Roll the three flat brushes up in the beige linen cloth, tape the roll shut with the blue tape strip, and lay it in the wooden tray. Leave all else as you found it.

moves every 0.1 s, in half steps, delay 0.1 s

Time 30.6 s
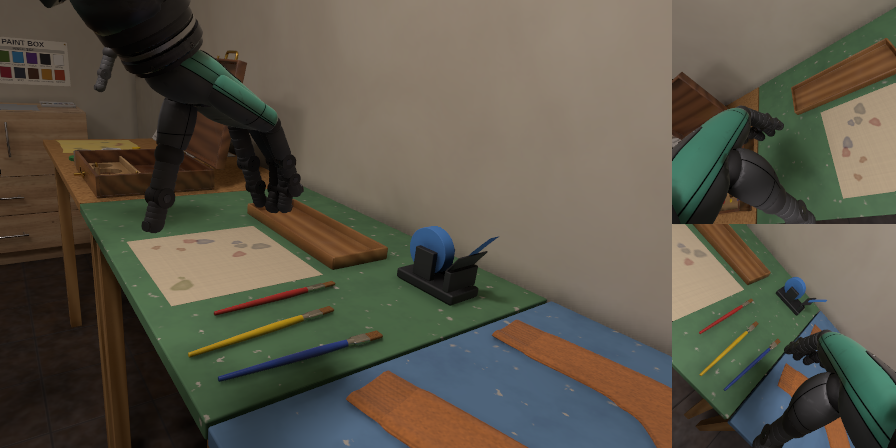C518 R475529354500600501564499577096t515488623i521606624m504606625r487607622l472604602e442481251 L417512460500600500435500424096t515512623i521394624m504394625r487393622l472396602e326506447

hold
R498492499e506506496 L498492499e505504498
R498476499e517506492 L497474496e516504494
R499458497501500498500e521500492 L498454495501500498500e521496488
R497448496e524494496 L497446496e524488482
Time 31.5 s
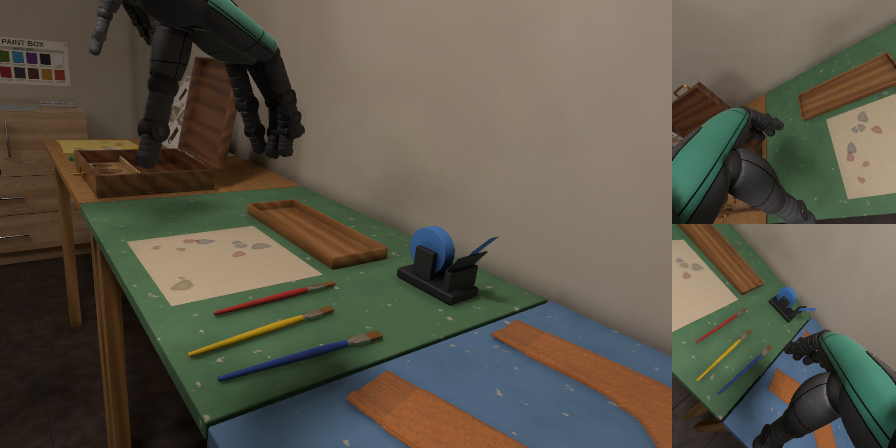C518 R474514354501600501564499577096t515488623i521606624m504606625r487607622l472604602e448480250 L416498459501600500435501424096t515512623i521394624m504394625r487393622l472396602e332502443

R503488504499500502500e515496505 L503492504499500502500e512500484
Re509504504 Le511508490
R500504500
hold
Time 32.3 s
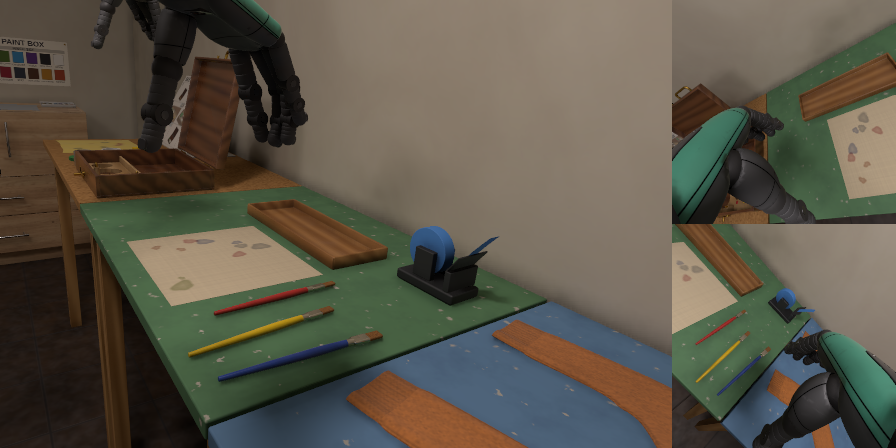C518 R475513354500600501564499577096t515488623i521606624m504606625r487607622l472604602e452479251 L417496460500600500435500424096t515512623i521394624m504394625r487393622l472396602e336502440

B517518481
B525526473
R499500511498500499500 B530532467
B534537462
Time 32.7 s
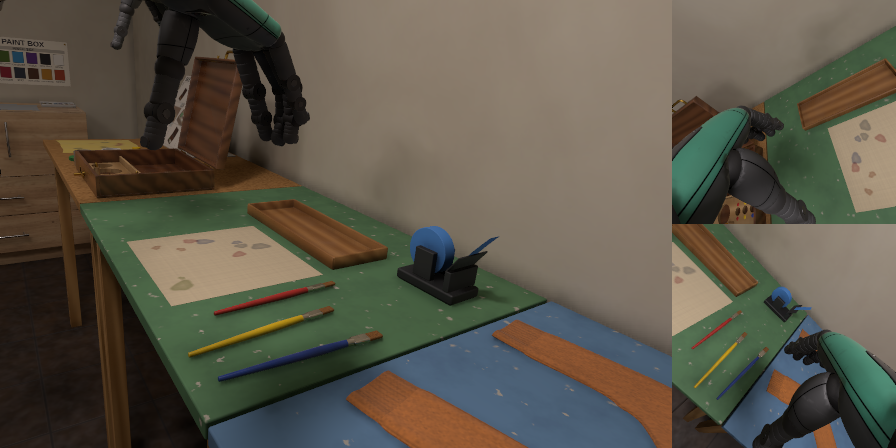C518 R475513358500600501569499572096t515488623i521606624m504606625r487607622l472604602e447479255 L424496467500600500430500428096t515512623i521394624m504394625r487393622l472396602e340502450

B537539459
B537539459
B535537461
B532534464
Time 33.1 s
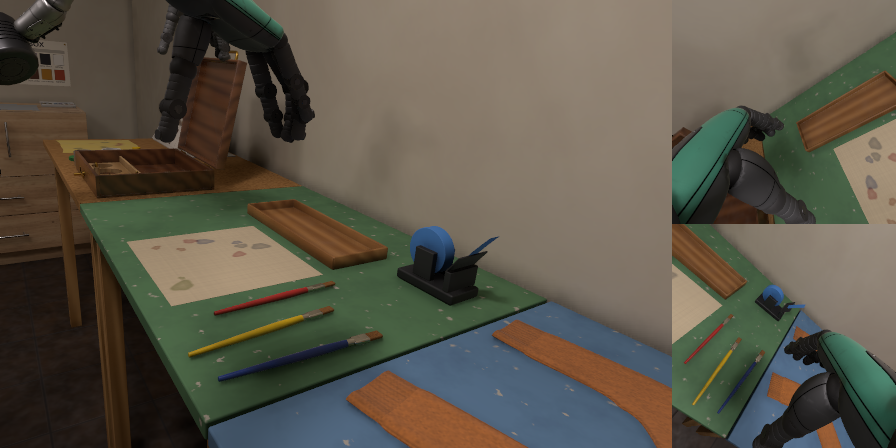C518 R476512366500600501577499563096t515488623i521606624m504606625r487607622l472604602e435479267 L439496480500600500422500437096t515512623i521394624m504394625r487393622l472396602e353502473

B528529469
B521523476
B513515484
B506507493
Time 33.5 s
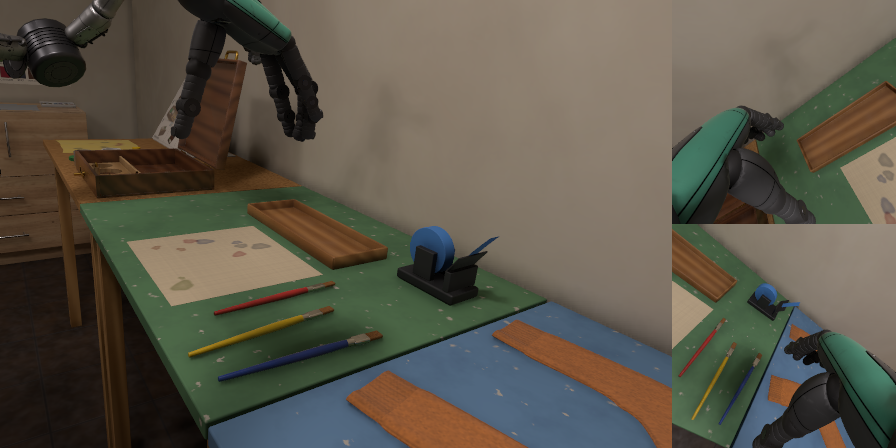C518 R478513371500600500583500556096t515488623i521606624m504606625r487607622l472604602e428479276 L451497488500600499417499444096t515512623i521394624m504394625r487393622l472396602e366502489

hold
hold
hold
hold
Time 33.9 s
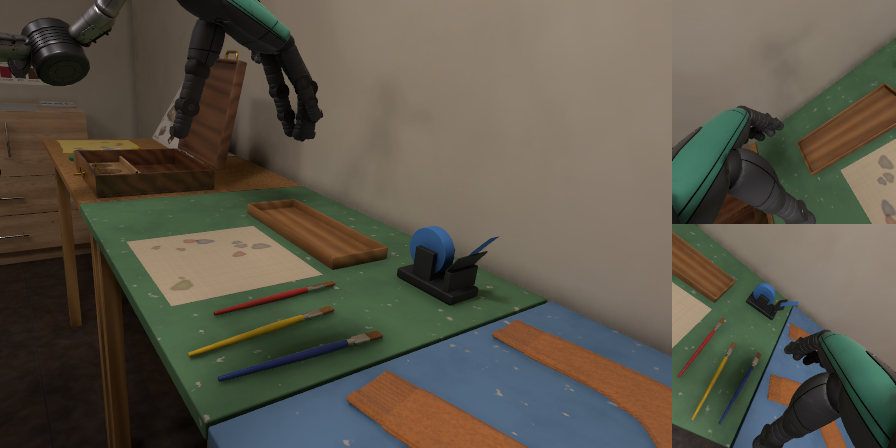C518 R478512370500600501583499556096t515488623i521606624m504606625r487607622l472604602e427479278 L451496487500600500417500445096t515512623i521394624m504394625r487393622l472396602e367502491

hold
hold
hold
hold
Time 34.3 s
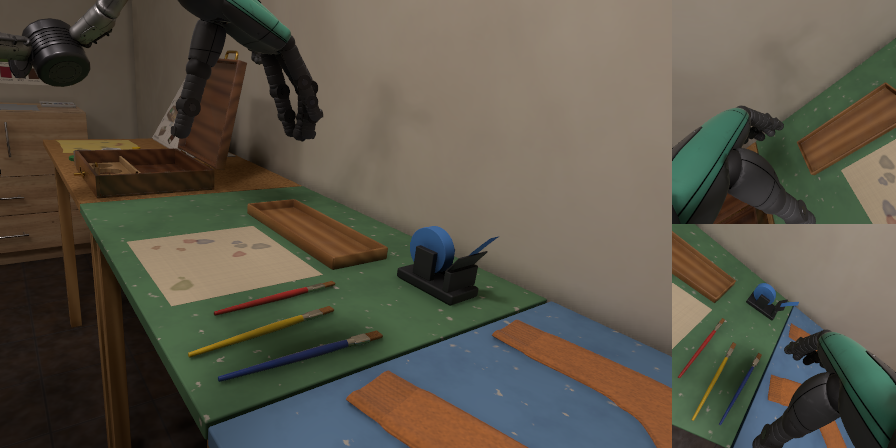C518 R478513371500600501583499556096t515488623i521606624m504606625r487607622l472604602e427479278 L451496488500600500417500445096t515512623i521394624m504394625r487393622l472396602e367502491

hold
Li501500500r500507501l500501501
Li502500500m501500500r500533498l501518507
Li502500500m502500500r501561474l505549500
Lr502554453l507562474
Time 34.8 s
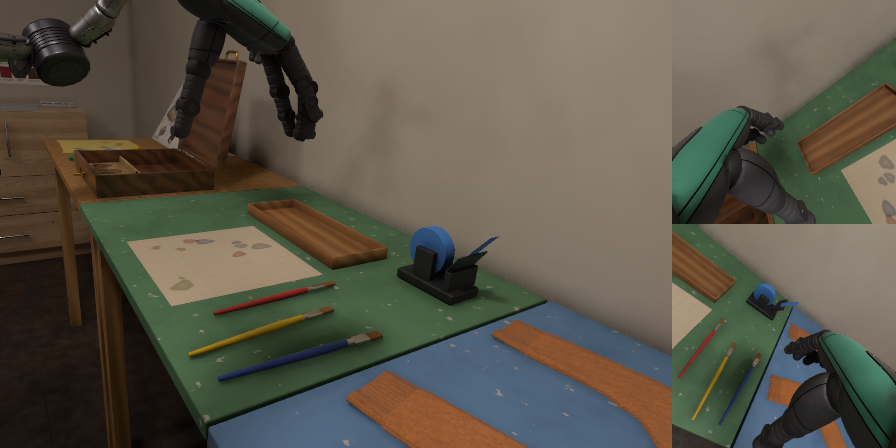C518 R478513371500600501583499556096t515488623i521606624m504606625r487607622l472604602e427479278 L451496488500600500417500445096t515512623i522395624m504394625r487406623l472401605e367502491

Lr500528451l505542454
Lr501507474l502515462
Lr501501493l500499481
Lr501500498l500499494
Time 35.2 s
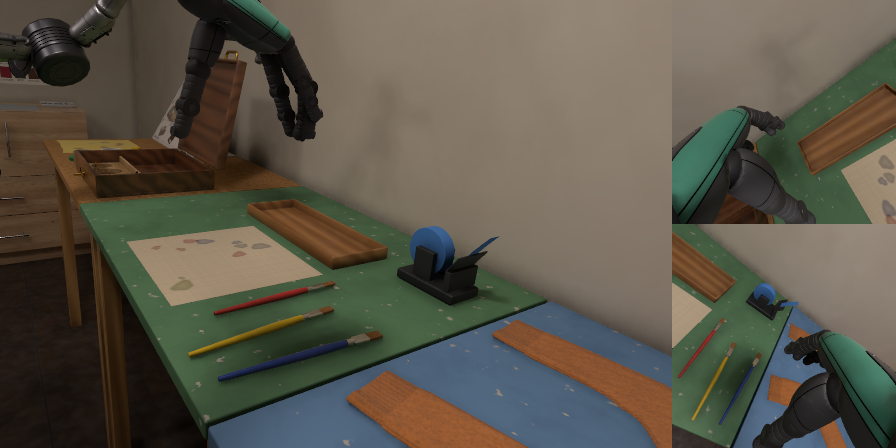C518 R478512370500600501583499556096t515488623i521606624m504606625r487607622l472604602e427479278 L451496488500600500417500445096t515512623i523394624m506394625r489460570l479462567e367502491

Rm500499500 Lr500500498l500499497
Ri498500500m500488501r500494501l500499500 Lr500499496
Ri496500500m500457488r500467498l502482507 Lr500500498
Ri495500500m502442464r502439474l505451500 Lr500500498
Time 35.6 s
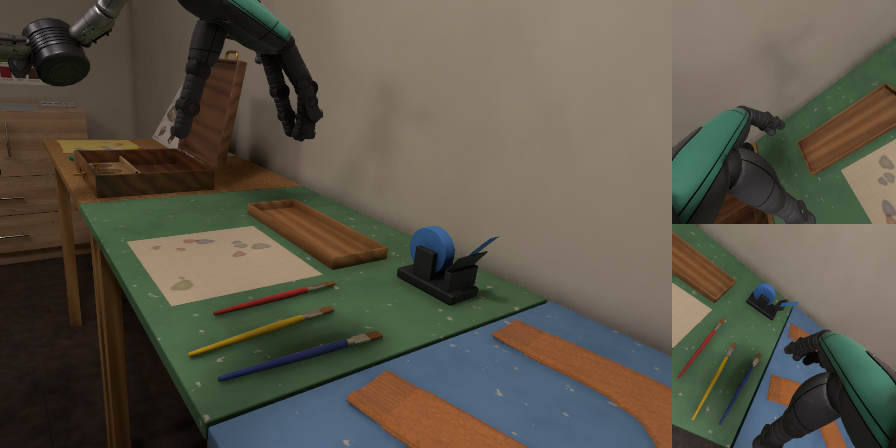C518 R478512371500600501583499556096t515488623i521606624m504603626r487605622l472604602e427479278 L451496488500600500417500445096t515512623i523394624m506394625r490460568l478461560e367502491

Rm502458455r502446453l507438474
Ri498500500m502482467r504471453l505458454
Rm501496486r502494474l503487462
Rm500498493r500499492l501500483
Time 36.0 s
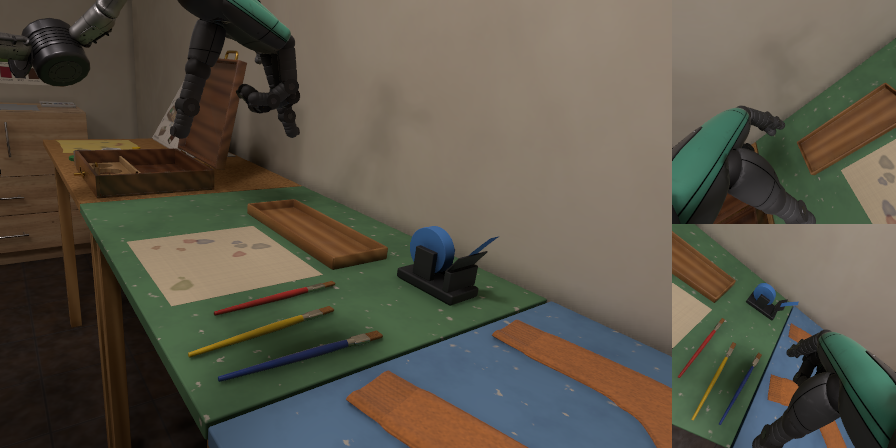C518 R478512371500600501583499556072t515488623i516604624m506545582r490541579l478538580e427479278 L451496488500600500417500445096t515512623i523394624m506394625r490460566l478461560e367502491

Rr500500495l501500494
R502514505500488500500t500505501i500495501m500500497r500500496l500500496 L488516503t500495501i501508501m500505500
R509544519500462500500t500510502i500490502 L465550508497500496500t500490501i501514501m500511500
R512566532500444500500t500512501i500488501 L446576512495500496500t500489501i500514500m500512500
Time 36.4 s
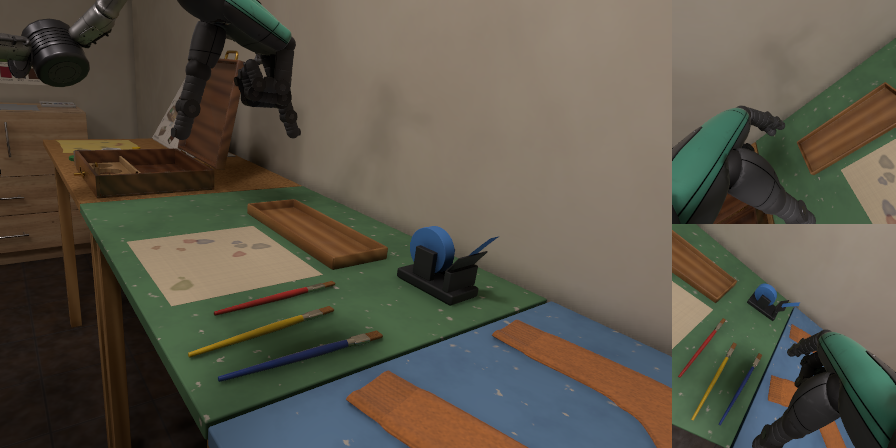C518 R478514371500600501581499559070t515489623i515604624m506543575r490540568l479539561e427479278 L450497488500600500417500445096t515511623i523397625m506395625r490460566l478461560e366503492

R512572536500438500500t500511499i500487495 L440584514495500496500t500487500i500511500m500512500
R512572535500438500500t500510494i500489491 L440584514495500496500t500488500i500512500m500512500
R513572533500436500500t499511488i500489484 L440584514497500496500t500488500i500513500m500512500
R513572533500436500500t501511484i501489487 L439584513497500496500t500487500i500512500m500512500
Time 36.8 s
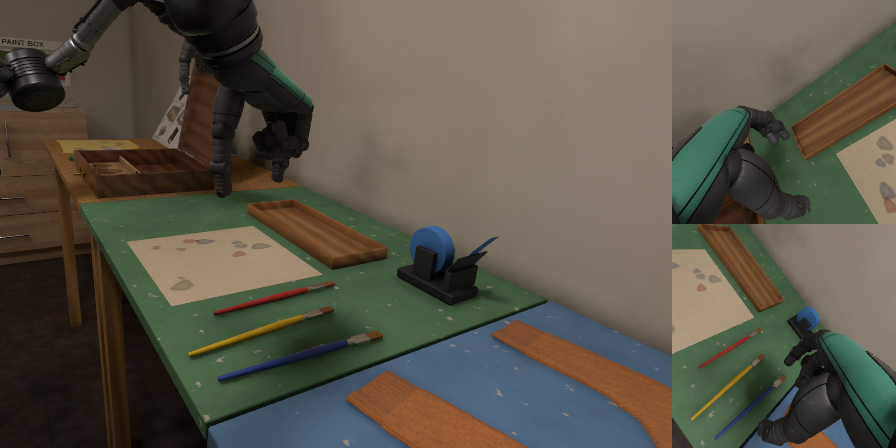C518 R481529378500600500548500588045t515505623i516586621m506544575r490540567l478539560e434491281 L438515491504600497417502444067t515495624i524415625m506411625r490460566l478461560e349518496

R513574533500438500500t501510488i501490492 L441584512495500496500t500489500i500505500m500512500
R512574535500438500500t501512493i501490498 L441584512495500497500t500490500i500505500m500507500e393518498
R512572532501436498500t501510498i501495500 L440584514495498497500t500498500m500505500e390504495
R511572529501436498500t501504499i501495500 L443586513495498496500t500497500i500503500m500503500e392494491
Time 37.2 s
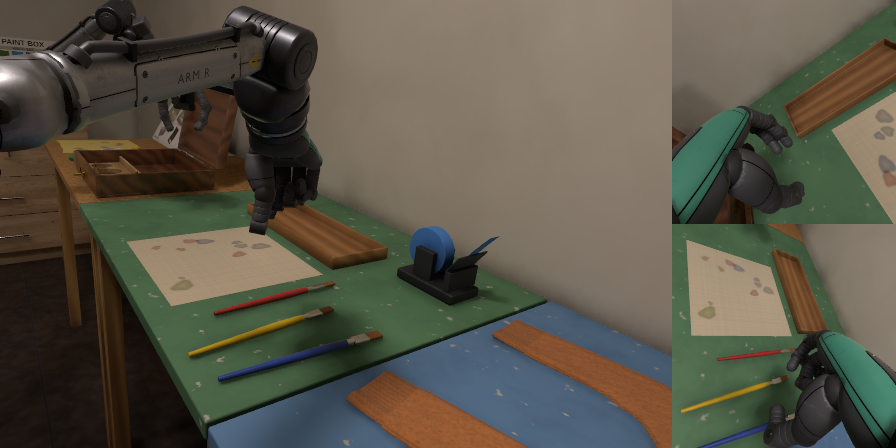C518 R484545385499600500502500600024t516519607i517572608m506544575r490540567l478539560e443512292 L425534494507600494417503444041t515481624i524426625m506426625r490460566l478461560e326525497

R510574527499436497500 L446588512495500496500t500499500m500502500
R510576525498436499500t500499500 L448590511497500496500t500492499i500504500m500504499r500499498l501500498
R510576522500436500500t500502500i500499500 L450590512497500496500t500499500i500501500m500501500r500499500l501500500
R508560517501450498500t500503500 L460572510497500496500i500499500r500500501
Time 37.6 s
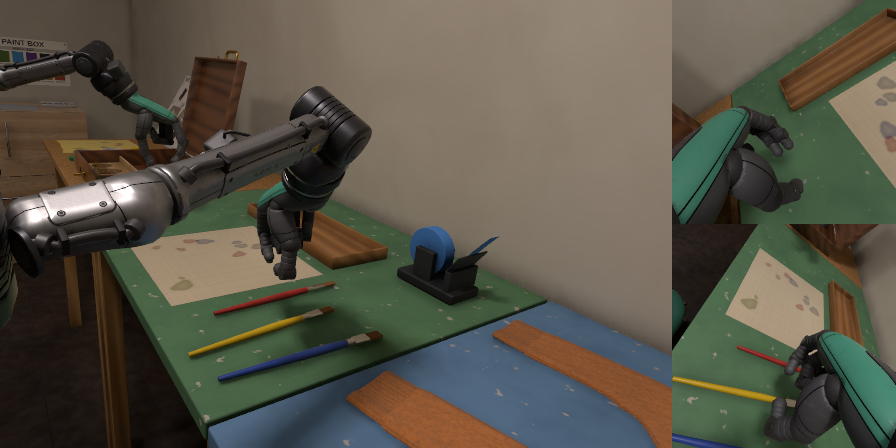C518 R486562391499600500456500590018t517523606i518567608m506544575r490540567l478539560e448525308 L413553496511599491418504443034t515478624i524429625m506429625r490460566l479461559e304521495

R503528508499474497500t500500499i500499500 L480536506t500502500i500498500r500500501
R502506501t500502499i500496499m500500498r500501498l501500499 L494508499t500501500
R501500498t500499500i500499500m500500499r500501499l501500500
Rt500503500i500498499
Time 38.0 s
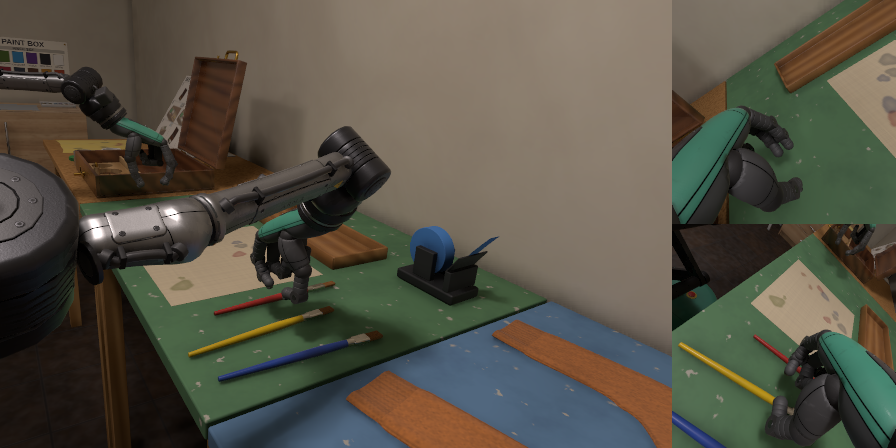C518 R487570394500600500436500576015t517525606i518566608m506544574r490540566l479539559e450529317 L408563498513599490418505443034t515478624i524429625m506429625r490460566l479461560e296515493

R499512497t500501500i500502500m500500501
R497542496500502500500
R497556496 L500500500
R499548497
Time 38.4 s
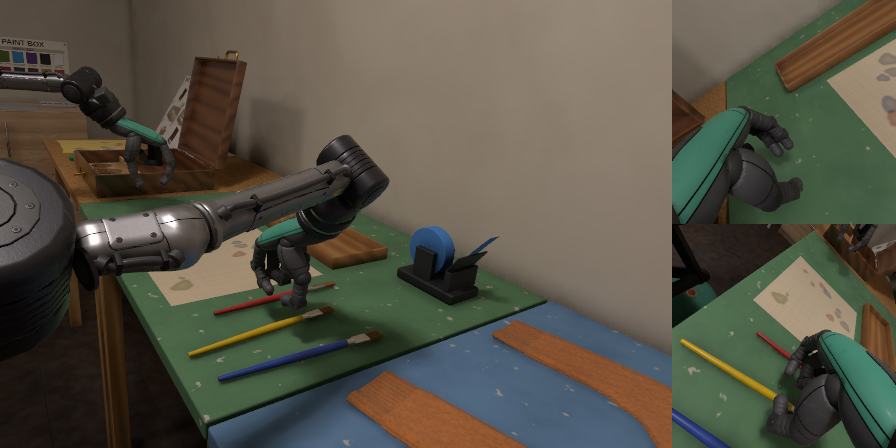C518 R487574393500600500436500577013t517527606i518566607m506543574r490541566l479539559e450530316 L408563497512599490418504443034t515478624i524429625m506429625r490460566l479461560e296515493

R499534497
R498530499
R500524500
R500512500
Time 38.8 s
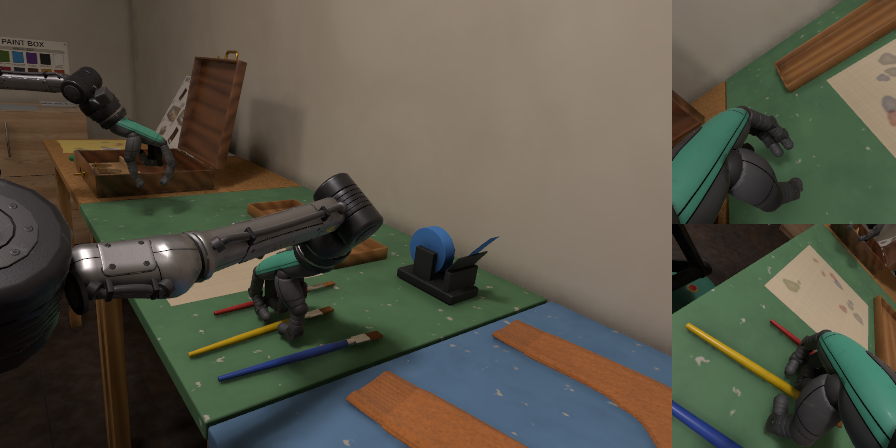C518 R487583393500600500436500577013t517527606i518567607m506544574r490541566l479539559e448533317 L408563497512599490418504443034t515478624i524429625m506429625r490460566l479461560e296516493

hold
Rt500501500
Rt500504499i500498500m500500498r500500498l500500498
Ri500497500m500500497r500500497
Rm500500497l500500497
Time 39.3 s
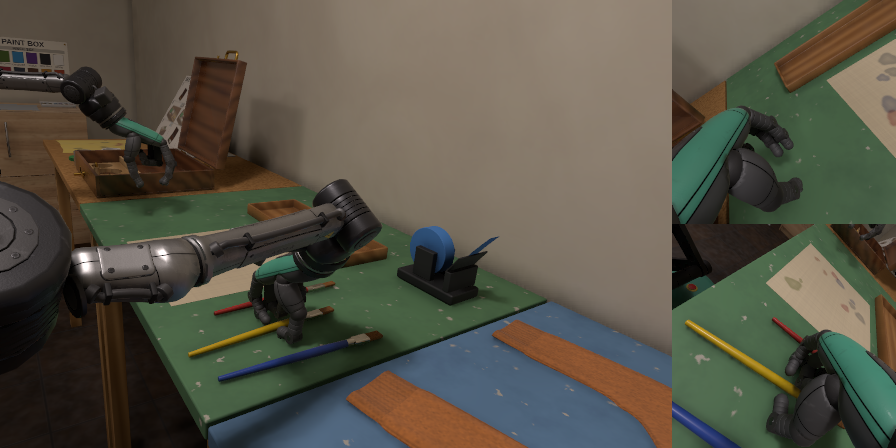C518 R487584393500600500436500577012t517528606i518566606m506544574r490541565l479539559e448533317 L408563497512599490418504443034t515478624i524429625m506429625r490460566l479461560e296516493

R501500498m500500497r500500497
R501490498t500501500i500498500m500500497r500500497l500500498
R499472502500504500500t500502500i500498500m500500497l500501498
R491452509500512500500t501502500i500498500m500500497r499500497l500501498e504482482
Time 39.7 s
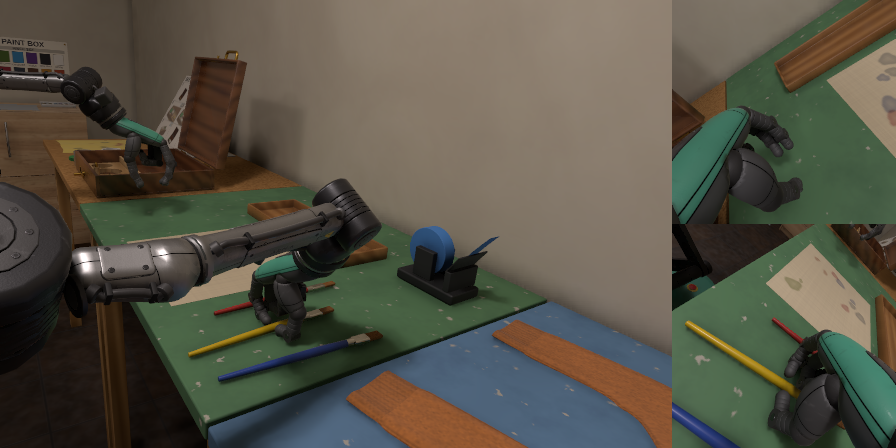C518 R487583393500600500436500577008t517531605i518563606m506544569r491540561l479539556e448533317 L408563497512599490418504443034t515478624i524429625m506429625r490460566l479461560e296516493

R478446523498526499500t501502500i500498500m500500497l500501498
R462456538498544499500t500502502i500498502m500500507r500500506l500499505
R450472550497556501500t500503502i500497502
R445486556497560501500t500503501i501496501
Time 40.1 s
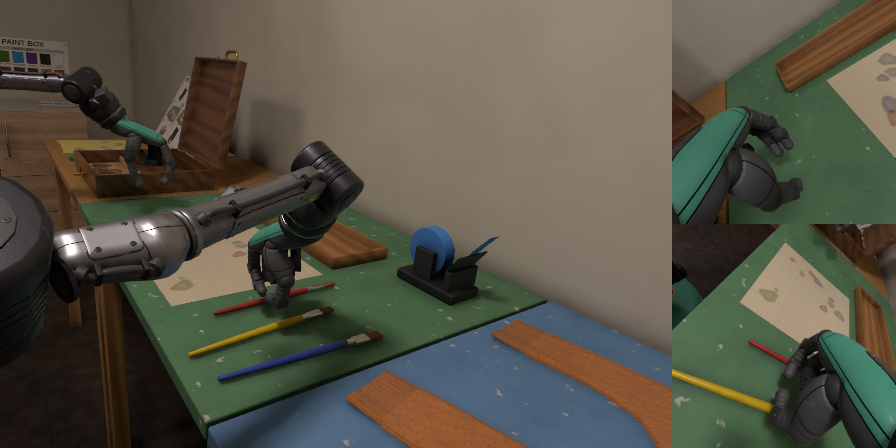C518 R482573398500600499453501588004t518533605i518561607m506543568r490540560l478540555e448530312 L408563497512599490418504443034t515478624i524429625m506429625r490460566l479461560e296516493

R454494547498548499500t500503500i501495500
R476498524500524500500i501495500
Rt500502500i500495500
Rt500502500i500495500
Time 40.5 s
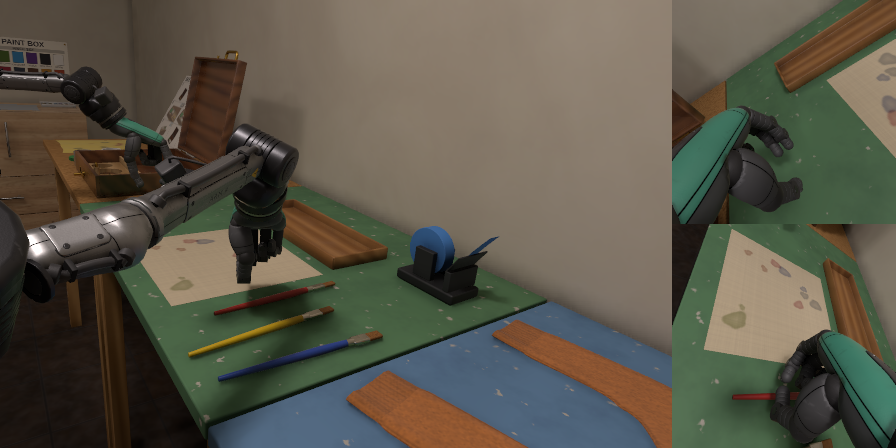C518 R473572407499600497484503599000t518537607i519556608m506544574r490540566l478539559e446531309 L408563498512599490418504443034t515478624i524429625m506429625r490460566l479461560e296516493

Rt500499500i500501500
R512498488500486500500t500493500i499511500
R530496470502468501500t499489501i498514500
R541494460502456501500t500491501
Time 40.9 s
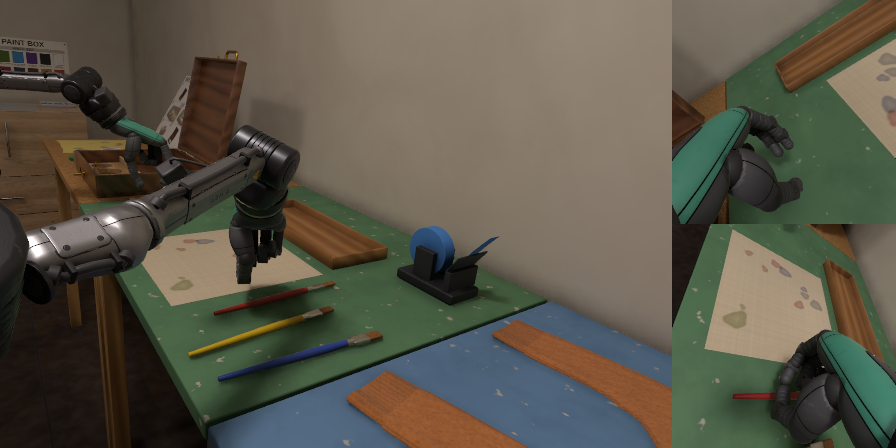C518 R474572406499600497480503598000t518536607i519556608m506544574r490540566l478539559e446531310 L408563497512599490418504443034t515478624i524429625m506429625r490460566l479461560e296516493

R543494456503454499500t500495500
R542494458503454499500t500499499
R542494458502454501500i500500499
R529496472502466501500
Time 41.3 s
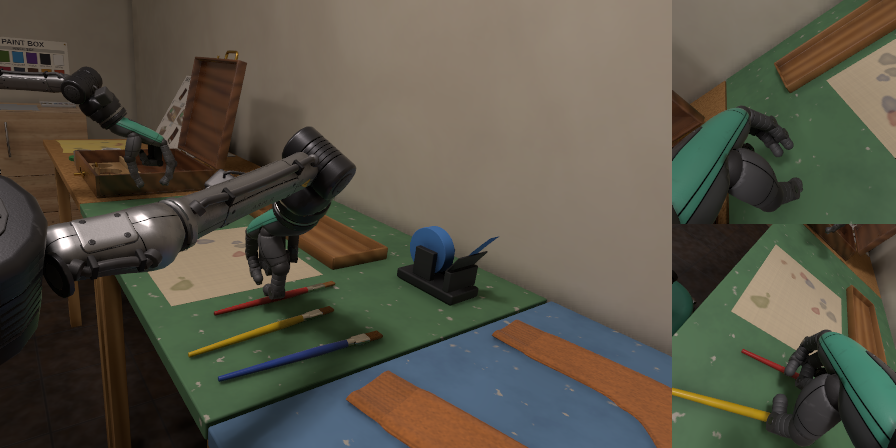C518 R483570397500600499449501586013t517527607i517567608m506544574r490540566l478539559e449529312 L408563497512599490418504443034t515478624i524429625m506429625r490460566l479461560e296516493

hold
hold
hold
R498536499
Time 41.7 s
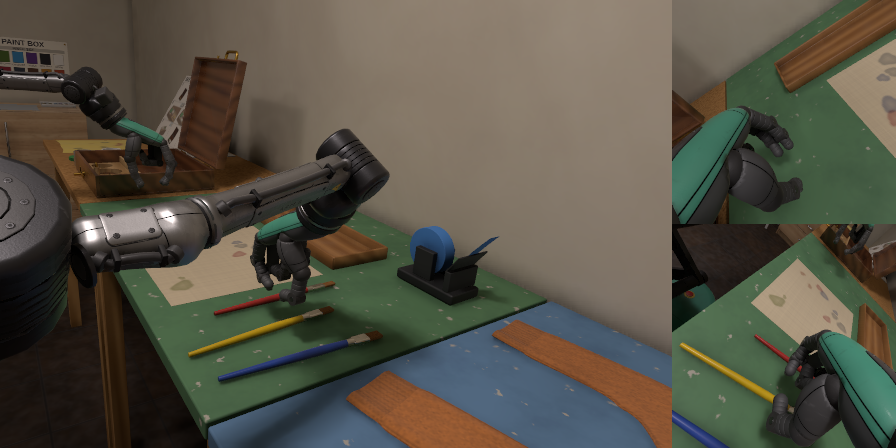C518 R487570393500600501437499577013t517528606i517566607m506544574r490540566l478539559e450528315 L408563497512599490418504443034t515478624i524429625m506429625r490460566l479461560e296516493

R497570501
R496568500
R498546499
R498526499
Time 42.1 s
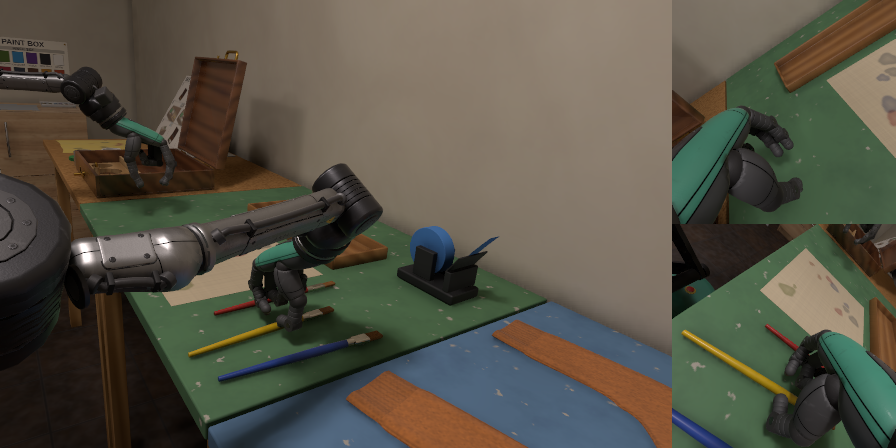C518 R486581393500600500437500578013t517528606i517566607m506544574r490540566l478539559e449532316 L408563497512599490418504443034t515478624i524429625m506429625r490460566l479461560e296516493

hold
Ri500501501
hold
Rt500503500i500499501
Rt500505500i500496501
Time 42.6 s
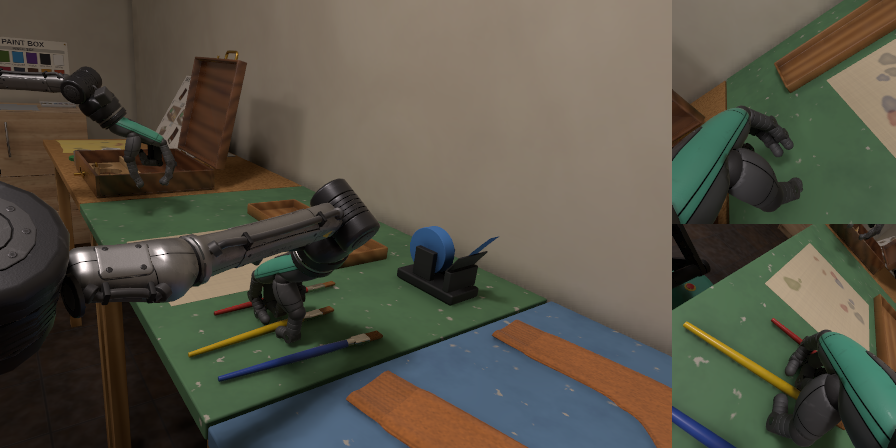C518 R486584394500600501437500578012t517528606i518566607m506544574r490540566l478539559e448533317 L408563497512599490418504443034t515478624i524429625m506429625r490460566l479461560e296516493

hold
Ri500496501
Rt500502500i500496501
Ri500496501
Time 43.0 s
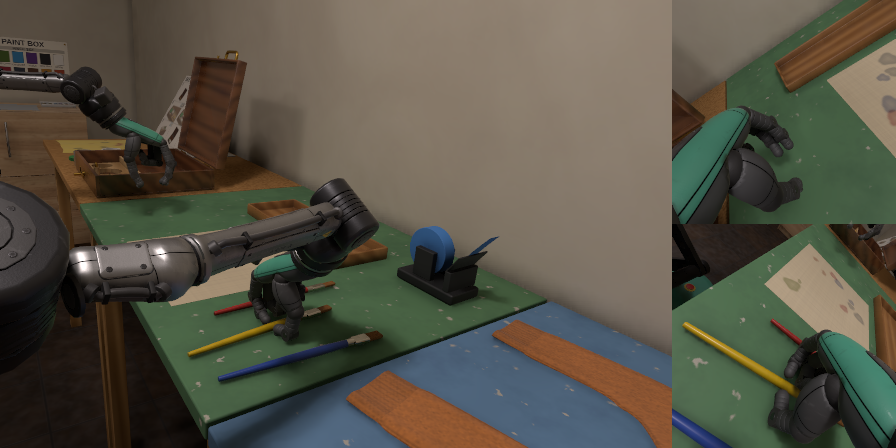C518 R486584394500600501437499578006t517532606i518563607m506544574r490540566l478539559e448533317 L408563498512599490418504443034t515478624i524429625m506429625r490460566l479461560e296516493

Rt500502500i500496500
Rt500502500i500495500
Rt500503500
Rt500500499i500499500m500500499
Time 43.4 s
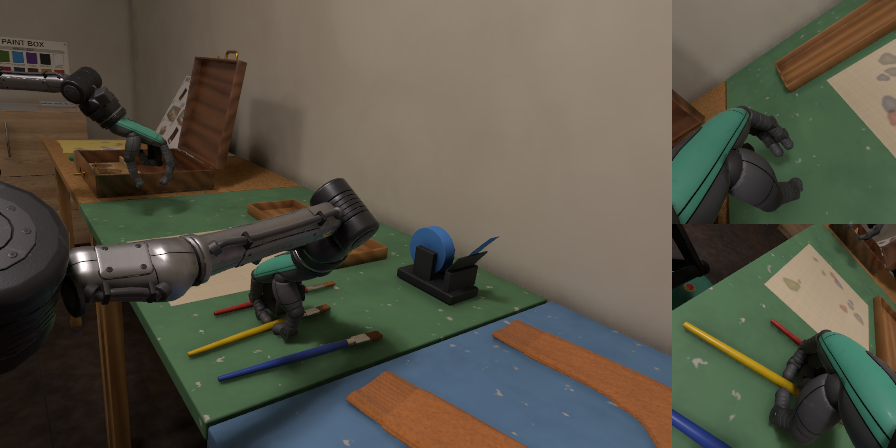C518 R486584394500600501437499578002t517534606i518559607m506544574r490540566l478539559e448533317 L408563497512599490418504443034t515478624i524429625m506429625r490460566l479461560e296516493

R502504496t501502498i501498499m500500497r500500497l501500498
hold
Rt500503499i500496499m500500497r500500497l501500497
Rm500500497r500500497
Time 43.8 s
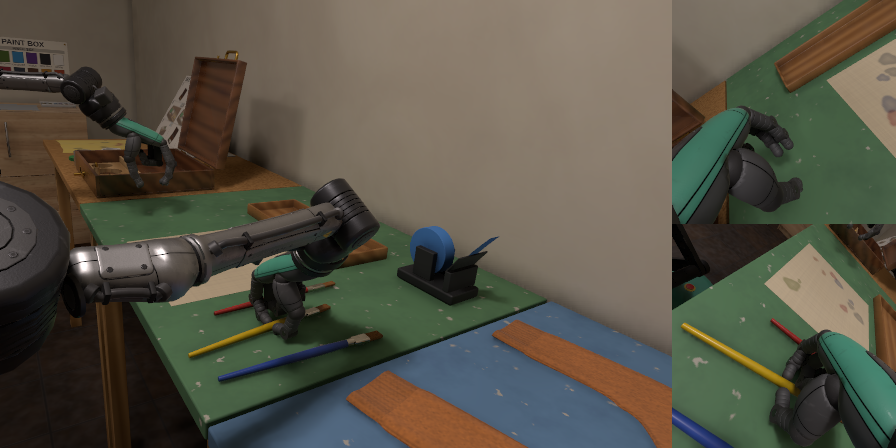C518 R486584394500600501437499578002t518535606i519559607m506544572r490540564l479539558e448533317 L408563497512599490418504443034t515478624i524429625m506429625r490460566l479461560e296516493

Rm500500497l500500498
Rt501503499m500500497r500500497l500500498
Rm500500497r500500497l500500498
R501502498m500500497l500501498
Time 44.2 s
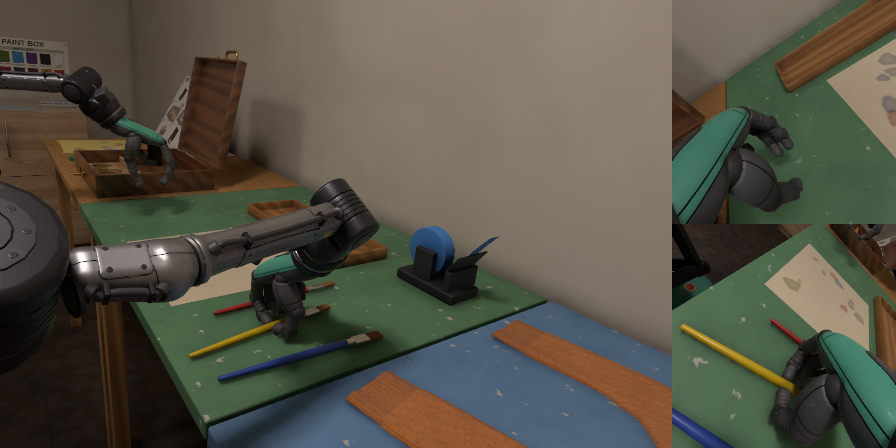C518 R486584394500600501437499578002t517535606i518558607m506544568r490540561l479539555e448533317 L408563497512599490418504443034t515478624i524429625m506429625r490460566l479461560e296516493

R501492498
R500480500m500501498r499501499l500501499
R492460507498510499500
R483446518498522499500
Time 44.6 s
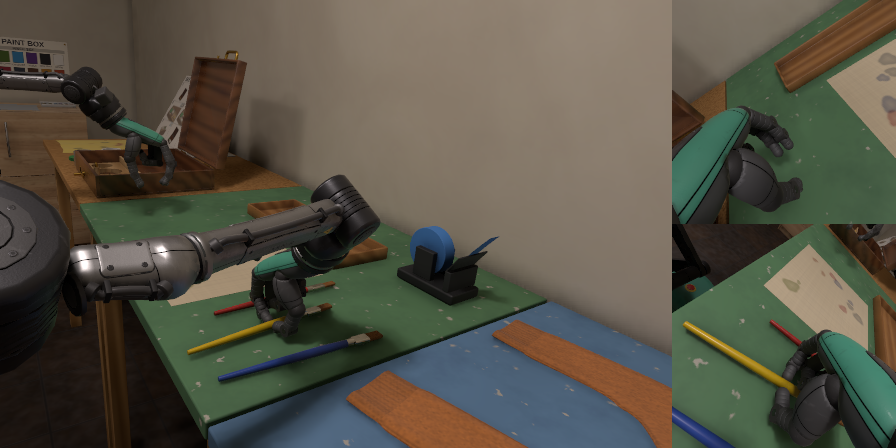C518 R486582394500600500437500578002t518534606i518558608m507544565r490541558l479540553e448532316 L408563497512599490418504443034t515478624i524429625m506429625r490460566l479461560e296516493

R467452533497538501500t500504498r500502499l500501499
R454466547497552501500e491492472
R448482555498558499500
R444492558498558499500
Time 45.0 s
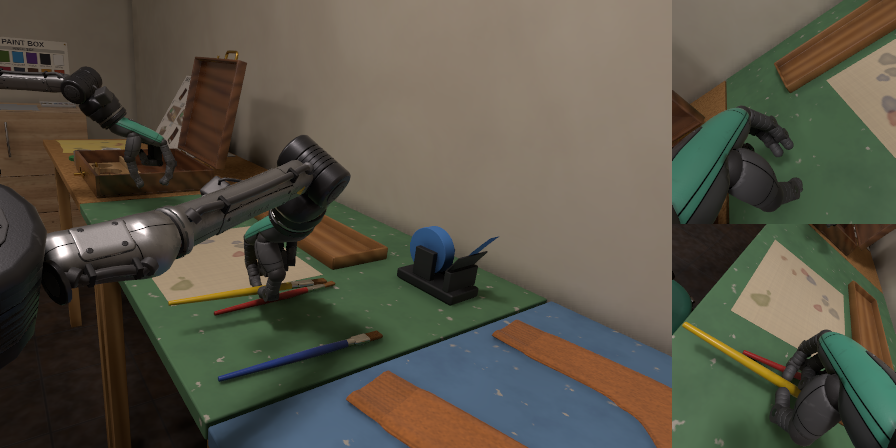C518 R480572400500600498460502592002t518535606i518558608m506545564r490542557l478541552e447530311 L408563497512599490418504443034t515478624i524429625m506429625r490460566l479461560e296515493

R442500557497560501500
R444500558497560501500
R443500560497558501500
R443498560498558499500
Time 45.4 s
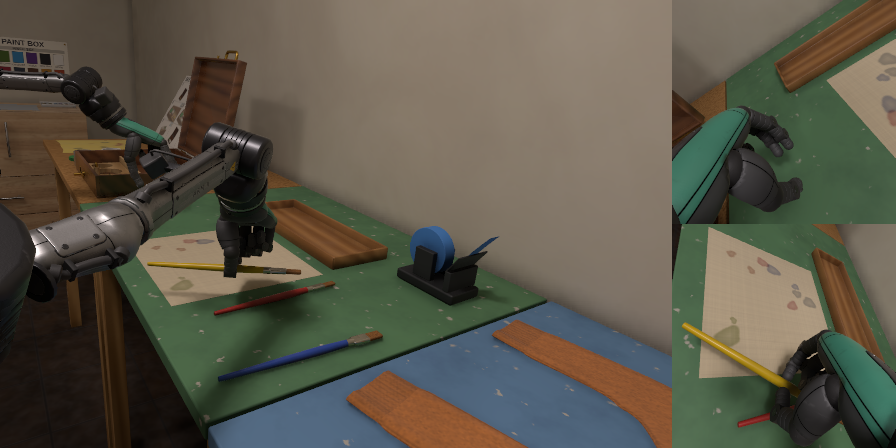C518 R468572413498600496503505600002t518535606i518558608m506545564r490543557l478541552e446533311 L408563497512599490418504443034t515478624i524429625m506429625r490460566l479461560e296516493

R444498558498560499500
R444498558498560499500
R446500559498560499500
R448504559498560499500
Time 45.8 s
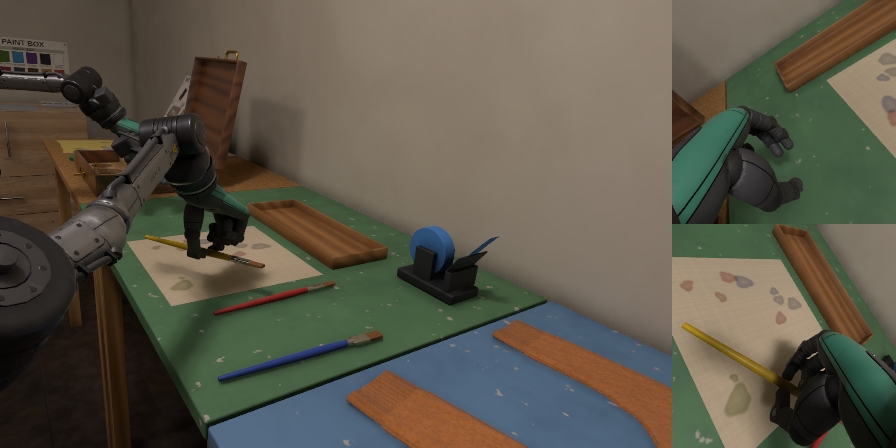C518 R455572425495600495546507589002t518535606i518558608m506545564r490543557l478541552e444541323 L408563497512599490418504443034t515478624i524429625m506429625r490460566l479461560e296516493

R452512559496560498500
R458520556496556498500
R474514536498534499500
hold
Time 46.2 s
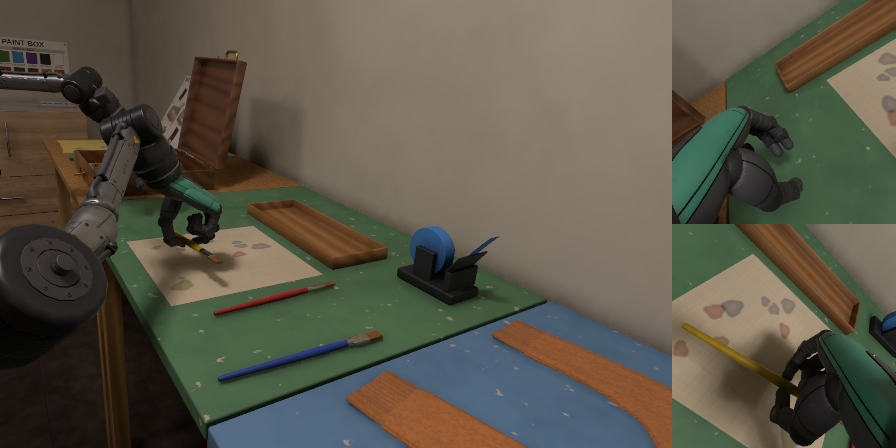C518 R444575438493600495579509561002t518535606i518558608m506545564r490543557l478541552e438549344 L408563497512599490418504443034t515478624i524429625m506429625r490460566l479461560e296516493

Rt500503499i501496498
R502500496500500500500
R501502498
R504518502e503500495
